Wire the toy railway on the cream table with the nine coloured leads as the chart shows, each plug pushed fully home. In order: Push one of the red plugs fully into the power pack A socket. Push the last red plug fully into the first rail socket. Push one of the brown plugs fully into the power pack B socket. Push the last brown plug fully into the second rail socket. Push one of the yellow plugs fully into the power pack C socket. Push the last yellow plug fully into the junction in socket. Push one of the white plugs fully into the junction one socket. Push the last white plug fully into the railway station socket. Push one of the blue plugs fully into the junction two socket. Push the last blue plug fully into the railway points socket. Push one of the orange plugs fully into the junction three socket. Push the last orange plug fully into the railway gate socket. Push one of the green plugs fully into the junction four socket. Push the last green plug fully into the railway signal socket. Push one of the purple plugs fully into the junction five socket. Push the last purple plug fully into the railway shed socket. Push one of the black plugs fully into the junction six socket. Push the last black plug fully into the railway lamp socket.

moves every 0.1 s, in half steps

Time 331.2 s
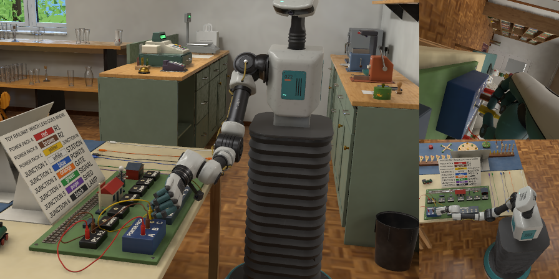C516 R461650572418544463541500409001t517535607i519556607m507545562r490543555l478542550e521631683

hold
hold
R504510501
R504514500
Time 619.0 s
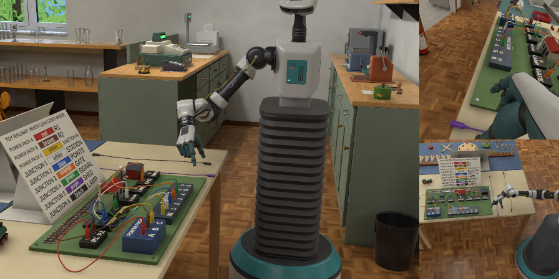C516 R493652710540591487468501405062t515494624i515597626m507543575r490540566l479539559e503626815

R515508501t500503500i500497500
R515508501499496502500t500501500i500497500
R515508501t500506500i500496500
R515510501500496500500t500507499m500500501
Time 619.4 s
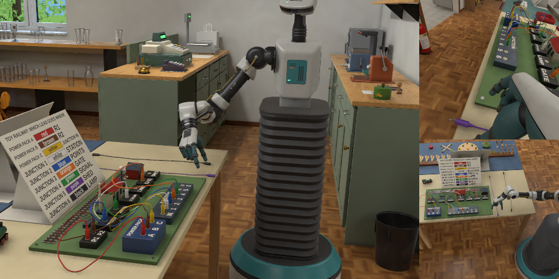C516 R496655710540591488471500404053t515500625i515592626m507543574r490540566l479539559e505628815

R515510501t500505498i500497499
R515508501500496500500t500506493i500497497
R515508501t500504494i500493491
R515508501500496500500t500503493i500495492
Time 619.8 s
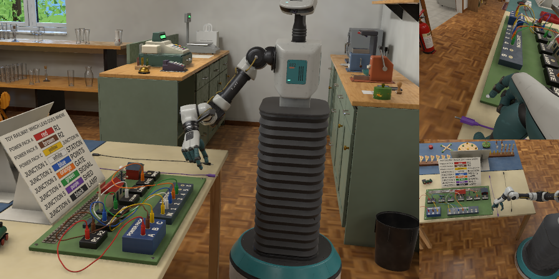C516 R498657710541591489473500404041t515508619i516585620m507543575r490540566l479539559e507630815

R515510501t500504492i500492486
R513508501499496502500t500506491i500496492
R515508501t500506492i500496493
R515508501500498500500t501506494i501496497
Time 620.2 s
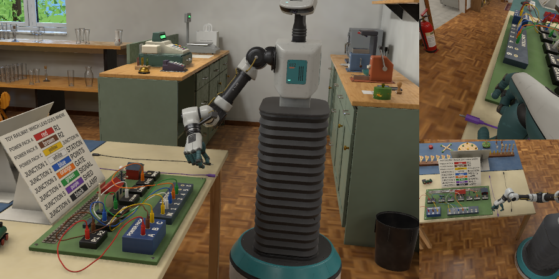C516 R501660710541591490475500403031t516515609i516578609m507543575r490540566l479539559e509631815

R515510501500496500500t501509496i501496498
R513510501t501504498i501496499
R515508501498496499500t500504499i500495500
R515508501t500502500i500495500
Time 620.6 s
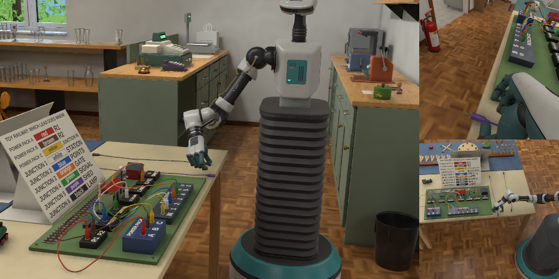C516 R503662710541591490478500403022t516521606i517572607m507543575r490540566l479539559e511633815

R515510501500496500500t501508500i500495500
R513520501t501508500i500495500
R510532502t501505500i501495500
R506538502t500499500i500496500
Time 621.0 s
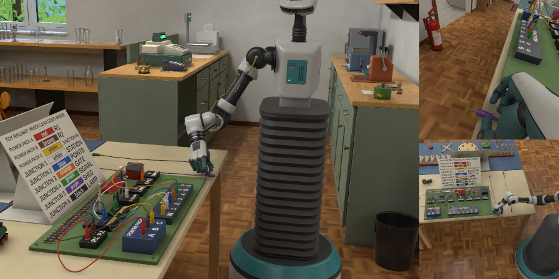C516 R505668710542590491479500402012t517528606i517566607m507543575r490540566l479539559e514634814

R504532501t500499500
R502518501t500501500
Rt500499500i500499500m500500499
Rt500502499i501496499m500500497r500500498l500500498
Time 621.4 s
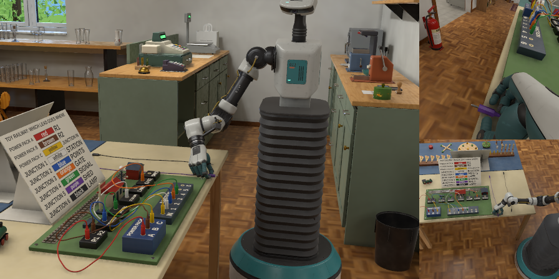C516 R505671710541591491479500402011t518528606i518565607m507543574r490540566l479539559e516636814

Rt500504499i501495498r500500497
Rm500500497r500500497l501500497
Rt500504500i500497500m500500497r500500497
Ri500497500m500500497r500500497l501501497
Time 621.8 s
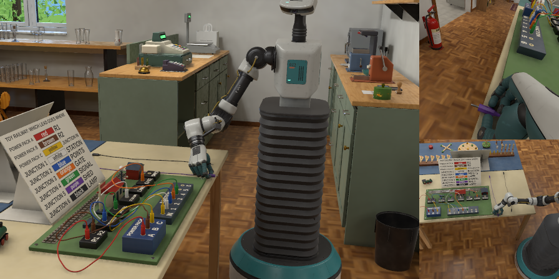C516 R505671710541591491479500402005t518532605i518560606m507543570r490540562l479539556e516636814

R502496501t500502500m500500497r500500497
Rt500503500i501497500m500500497r500500497l500500498
Ri501497500m500500497r500501497l500500498
Rt500503499m500500497l500500498
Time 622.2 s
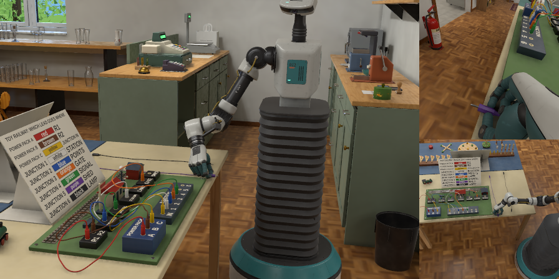C516 R505671710541591491479500402001t518534605i519557607m507543566r490541558l479540553e516636814

Rt500504499i500496499m500500497r500501498l500501498
R502492501t500504499m500501498r499501499
R502472501t500505498i500494497r499501499l500501499
R499446502497498501500t500506497i501494497m500501499l500501499
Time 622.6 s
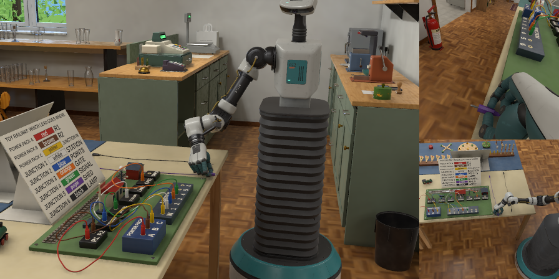C516 R505668710541591491479500402001t518535605i519556607m507544563r490542557l478541552e515635814

R492416503494492504500t500507497i501493497m500501499r500501499
R483400506491484507500t501507497r500501499
R474390507486476509500r500501499
R469390507483472511500t501508497i502492496
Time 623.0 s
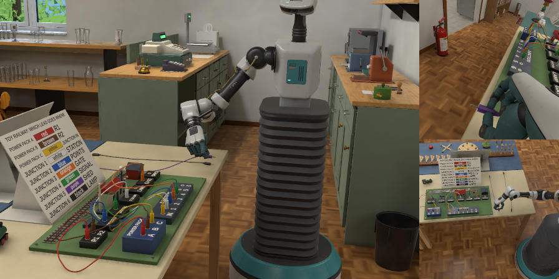C516 R501649711538592489492491401001t518535606i519556607m507545563r490543556l478541551e504628816

R467386509480468512500t501510495i502490494
R466388510480468512500t501509496i502492495
R466388510479468511500t501510495i502490494
R467390509479468511500t501512494i502489493
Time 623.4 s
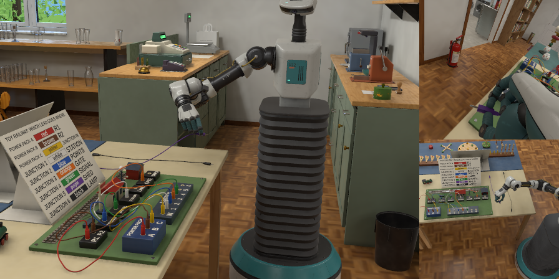C516 R493627713533593484515478404001t518535606i521556608m507545563r490543556l478541551e488610820

R465390508480468512500t501514493i501487492
R465390508480468512500t502516491i499486490
R464388510480468512500t503514492i499488492
R466392510480468512500t502509495i500492495
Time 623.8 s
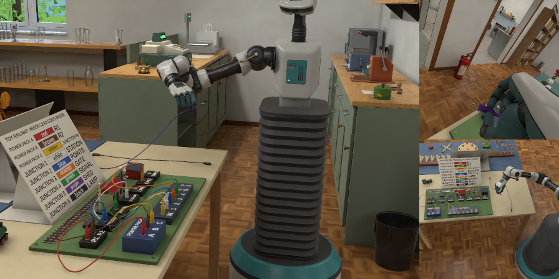C516 R485605714529593478538467414000t518535606i519556607m507545563r490543556l478541551e480595818

R468392511480470512500t502507496i501493496
R470390512481470510500t502508496
R474388511484474509500t501507497
R482392512488480508500t501508496i502492495
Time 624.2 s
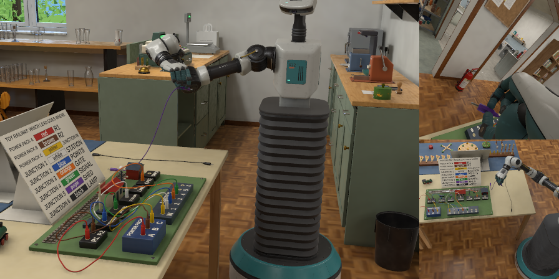C516 R479583716527592471556461428000t518535606i519556608m507545563r490543556l478541551e479589809

R493396512493488506500t501510495i502490494
R502402516t501511494i502489493
R511418517500498500500t501507497i501493496
R515428521
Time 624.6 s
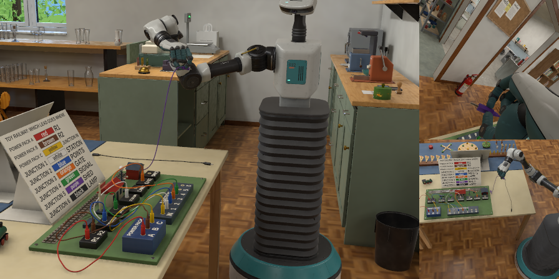C516 R479565719527592471560460431000t518535606i520556608m507545563r490543556l478541551e480583800

R519434522
R521440523
R524452520
R527464515
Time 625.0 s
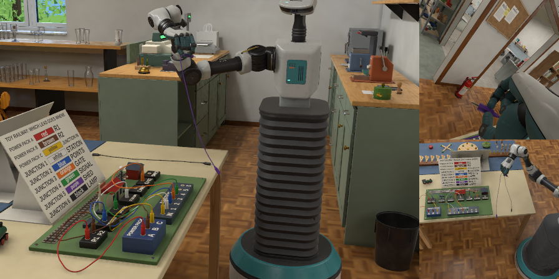C516 R483555723527592471560460431000t518535606i519556608m507545563r490543556l478541551e480578798

R531474510
R532478506
R534478507
R533478509
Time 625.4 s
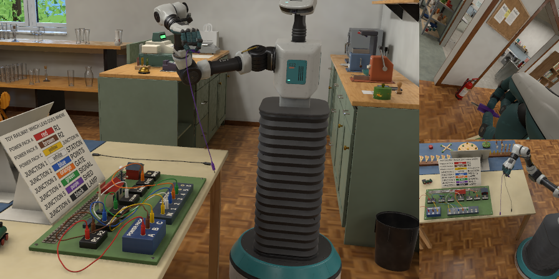C516 R489551724527592471560460431000t519535606i519556608m507545563r490543556l478541551e480578798

R533478509
R534478507
R534478507
R532478506
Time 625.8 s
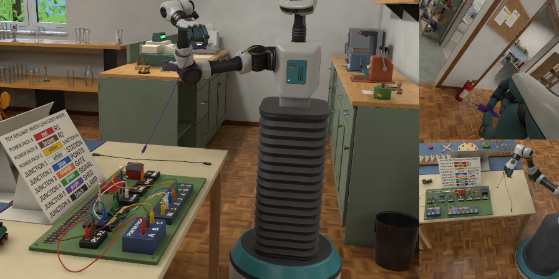C516 R494548725527592471560460431000t519535606i519556608m507545563r490543556l478541551e480577797

R534478507
R533478509
R531478508
R529480507
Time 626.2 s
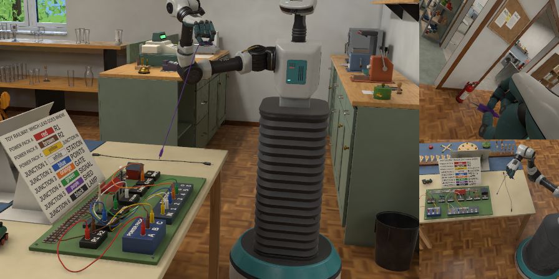C516 R501543726527592471560460431000t519535606i519556608m507545563r490543556l478541551e481577795

R520486503
hold
hold
hold
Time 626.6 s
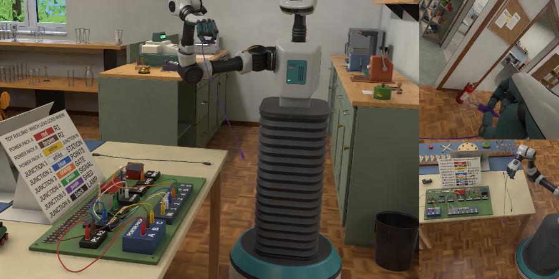C516 R502543726527592471560460431000t519535606i519556608m507545563r490543556l478541551e481577794

hold
hold
hold
hold
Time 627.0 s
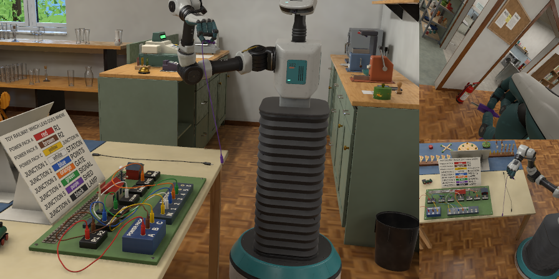C516 R502543726527592471560460431000t519535606i519556608m507545563r490543556l478541551e481577794

hold
hold
hold
hold
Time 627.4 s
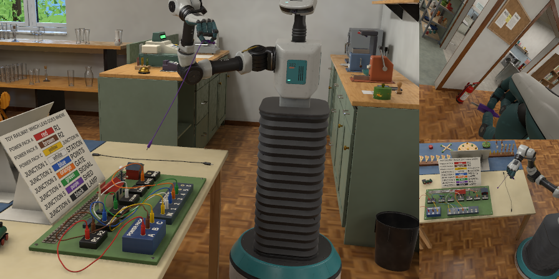C516 R502543726527592471560460431000t519535606i519556608m507545563r490543556l478541551e481577794

hold
hold
hold
Ri501492495
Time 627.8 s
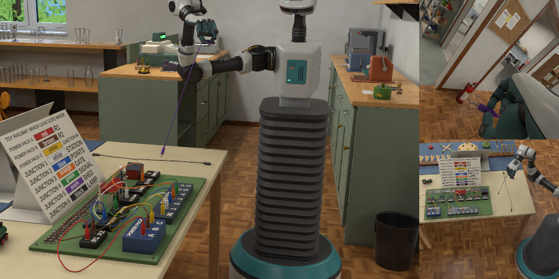C516 R502543726527592471560460431000t519535606i519556608m507545563r490543556l478541551e481577794

hold
hold
hold
hold
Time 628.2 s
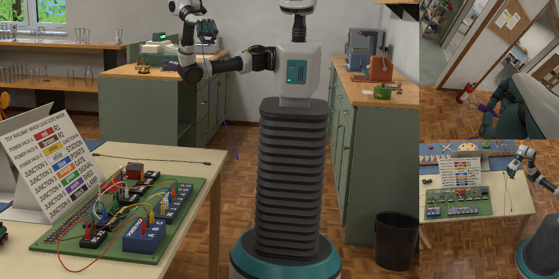C516 R502543726527592471560460431000t519535606i519556608m507545563r490543556l478541551e481577794

hold
hold
hold
hold
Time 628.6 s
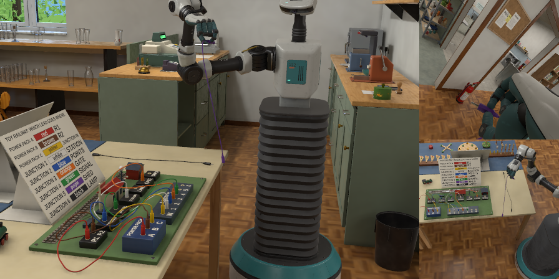C516 R502543726527592471560460431000t519535606i519556608m507545563r490543556l478541551e481577794

hold
hold
hold
hold
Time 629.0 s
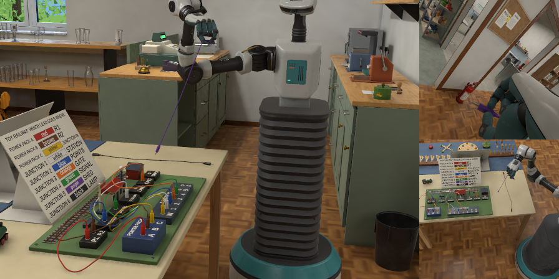C516 R502543726527592471560460431000t519535606i519556608m507545563r490543556l478541551e481577794

hold
hold
Rt500506498i502492495
hold
